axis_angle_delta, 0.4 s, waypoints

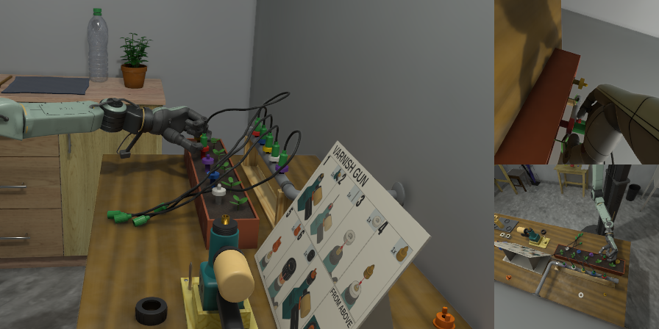R 202 638 104, 79 51 -33, -49 86 15, 22, tips 22 26 129, 23 81 131, 8 52 85, -13 50 73. Base. Camera 1332 -272 564, -69 64 -33, 66 74 7

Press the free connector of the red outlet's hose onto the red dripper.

position: 0.0 -0.1 0.1; rotation: -0.96 -0.07 -0.27 0.9; gripper: 1.4; thumb: 0.0 0.6 0.0; index: 0.0 0.0 0.0; middle: 0.0 0.1 0.4; ring: 0.0 -0.2 0.6
